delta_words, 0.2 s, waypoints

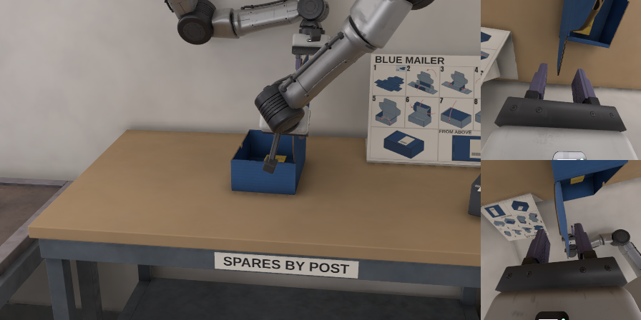R 99 422 1281, 17 51 84, -98 -2 21, 44. L 178 392 1657, -7 97 -25, -98 -2 21, 44. Base. Camera 622, -1 36 93, 100 1 0

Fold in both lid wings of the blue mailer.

R right 6 down 10 away 17 ccw 1 L down 22 near 4 tipaway 0 B500500500
